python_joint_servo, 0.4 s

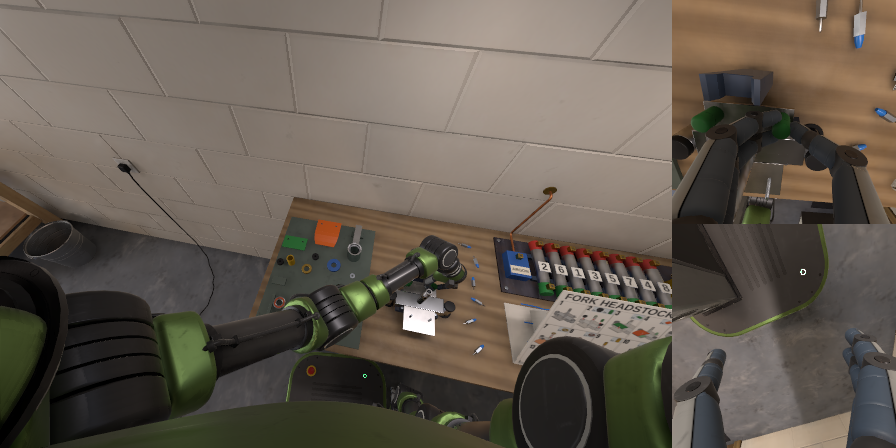R joints 21 -15 31 -3 -51 -1, 31 -206 537, 9 -3 -100, 95 -29 9, 126, tips 0 -75 146, 12 74 147, -12 74 147. L joints -54 32 54 30 -60 128, 406 -303 896, -1 2 -100, -12 -99 -2, 6, tips 0 12 143, 12 -11 145, -12 -11 145. Torso joints 735. Base. Camera 97 7 1727, 54 4 -84, 8 -100 0
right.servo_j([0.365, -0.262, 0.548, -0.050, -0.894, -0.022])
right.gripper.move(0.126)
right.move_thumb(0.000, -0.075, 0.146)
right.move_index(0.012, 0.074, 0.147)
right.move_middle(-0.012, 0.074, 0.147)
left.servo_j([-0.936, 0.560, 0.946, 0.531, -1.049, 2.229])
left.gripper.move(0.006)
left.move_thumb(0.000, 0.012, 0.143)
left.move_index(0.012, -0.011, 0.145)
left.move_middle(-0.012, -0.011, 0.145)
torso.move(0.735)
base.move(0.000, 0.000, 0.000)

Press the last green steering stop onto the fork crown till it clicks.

right.servo_j([0.362, -0.268, 0.560, -0.047, -0.901, -0.022])
left.servo_j([-0.933, 0.546, 0.972, 0.532, -1.062, 2.234])
left.gripper.move(0.000)
left.move_thumb(0.000, -0.016, 0.126)
left.move_index(0.012, 0.013, 0.133)
left.move_middle(-0.012, 0.013, 0.133)
